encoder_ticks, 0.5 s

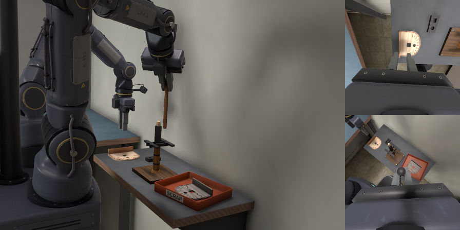R joints 7 -6 33 114 -4 47 -20, 391 -77 350, 42 39 -82, 69 -73 0, 8. L joints 7 28 -12 97 -17 50 -9, 457 351 117, 0 -1 -100, -4 -100 1, 22. Torso joints 536. Base. Camera -221 -1086 531, 52 83 -22, 85 -52 6
2133,1981,2420,3339,2008,2581,1816,8,2133,2367,1912,3155,1853,2621,1940,22,536,0,0,2048

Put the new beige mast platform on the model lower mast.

2133,1980,2420,3340,2008,2581,1816,6,2168,2444,1898,3168,1852,2519,1951,22,536,0,0,2048
